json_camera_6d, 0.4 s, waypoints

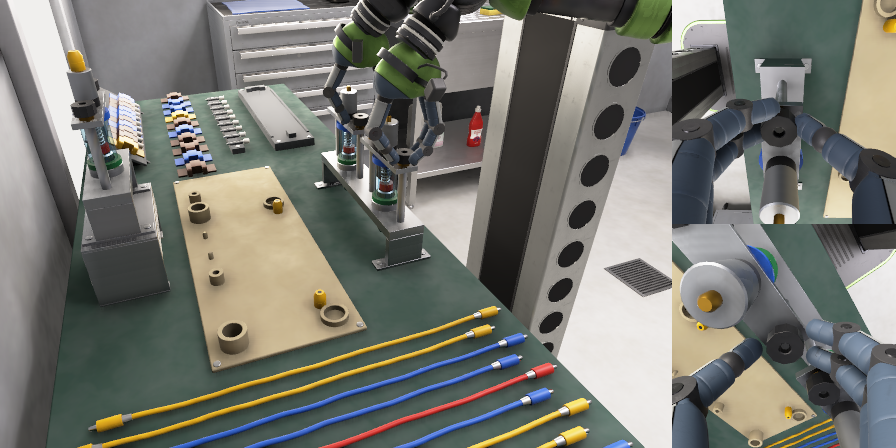R 41 -184 853, 1 85 53, 98 8 -16, 33, tips 0 -25 145, 12 25 147, -12 24 147. L 98 -102 720, 3 85 53, -96 16 -21, 14, tips 0 16 144, 12 -12 144, -12 -19 146. Base. Camera 478, -2 -85 -53
{"right": {"position": [0.041, -0.184, 0.853], "rotation": [0.177, -0.523, 0.834, 0.984, 0.084, -0.156], "gripper": 0.033, "thumb": [0.000, -0.025, 0.145], "index": [0.012, 0.025, 0.147], "middle": [-0.012, 0.024, 0.147]}, "left": {"position": [0.098, -0.102, 0.720], "rotation": [0.264, 0.508, -0.820, -0.964, 0.162, -0.209], "gripper": 0.014, "thumb": [0.000, 0.016, 0.144], "index": [0.012, -0.012, 0.144], "middle": [-0.012, -0.019, 0.146]}, "base": [0.000, 0.000, 0.000]}

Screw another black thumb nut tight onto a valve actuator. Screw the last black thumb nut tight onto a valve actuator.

{"right": {"position": [0.040, -0.185, 0.854], "rotation": [0.329, -0.505, 0.798, 0.944, 0.165, -0.285], "gripper": 0.033, "thumb": [0.000, -0.025, 0.145], "index": [0.012, 0.025, 0.147], "middle": [-0.012, 0.024, 0.146]}, "left": {"position": [0.097, -0.104, 0.722], "rotation": [0.097, 0.528, -0.844, -0.995, 0.066, -0.073], "gripper": 0.000, "thumb": [0.000, -0.015, 0.126], "index": [0.012, 0.007, 0.136], "middle": [-0.012, 0.009, 0.134]}, "base": [0.000, 0.000, 0.000]}
